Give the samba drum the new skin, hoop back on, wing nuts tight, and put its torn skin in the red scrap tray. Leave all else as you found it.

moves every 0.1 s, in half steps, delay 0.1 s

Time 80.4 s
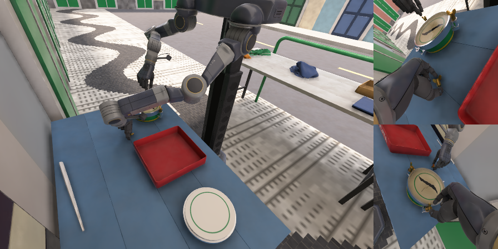C540 R451614463500600500467500406006t515531624i515562625m507543574r490540566l478539560e443565565 L441636392500600500513500401019t515476624i515428625m506456571r490459563l479461557e511570389

L503462501t500495499i500504499r500501503
L502458499500496500500t501488498i502511498m500500498r500500499l501500499e509488482
L502464499500486500500t500497500i500504500m500500501r500500501l501500501
L504476498500468500500r500500501
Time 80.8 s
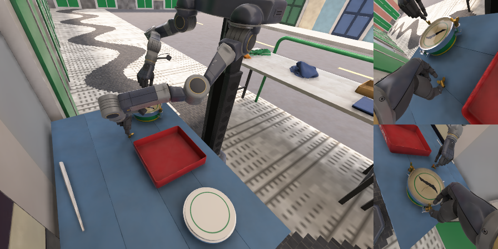C540 R451614463500600500467500406006t515531624i515562625m507543574r490540566l478539560e443565565 L441629391500600500515500401009t516469623i516434624m506457572r490459564l479460558e513569386

L504488500500450500500t499503501i499497501
L504494498500440500500t500494499i501506499m500500499r500500499l500500499
L504494498500436500500t500499500i500501500m500499500r500500499l500501500
L502496499500434500500t501493499i501507499m500500498r500500498l500500498e561534498
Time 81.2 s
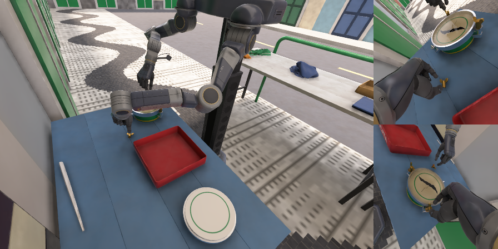C540 R451614463500600500467500406006t515531624i515562625m507543574r490540566l478539560e443565565 L441626391500600499551499414008t515469624i516435624m506457574r490460566l479461559e524576382

L503498501498434501500t500505501i499498501m500500501r500500501l500500501
L504500503481442507500
L503504507463452511500i499497501l500500501
L502502510455456512500
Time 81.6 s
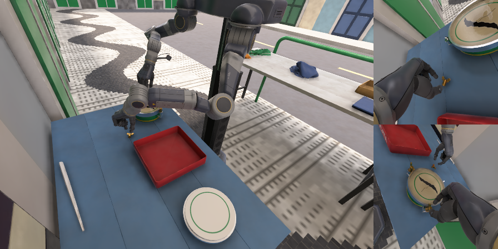C540 R451614463500600500467500406006t515531624i515562625m507543574r490540566l478539560e443565565 L441626391499599489584495446011t515472624i515434625m506457574r490460566l479461560e537583383

L502502510451456514500
L501504506451456514500
L499506507451456514500
L498508505450458512500
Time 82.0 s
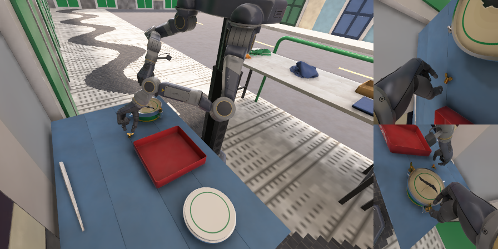C540 R451614463500600500467500406006t515531624i515562625m507543574r490540566l478539560e443565565 L441627391498589455597492479013t515473624i515433626m506457574r490460566l479461560e542590388

L500508504454460511500
L500506504460466510500
L501504502470474507500
L502502499482486504500
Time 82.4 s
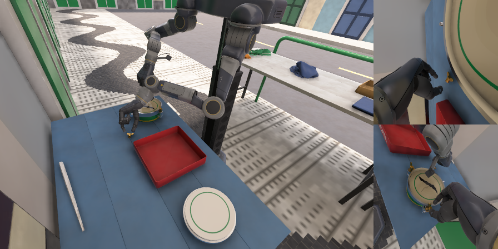C540 R451614463500600500467500406006t515531624i515562625m507543574r490540566l478539560e443565565 L441628392507571430600498508013t515473624i515433626m506457574r490460566l479461560e535594396

hold
hold
hold
hold
L503514501500498500500
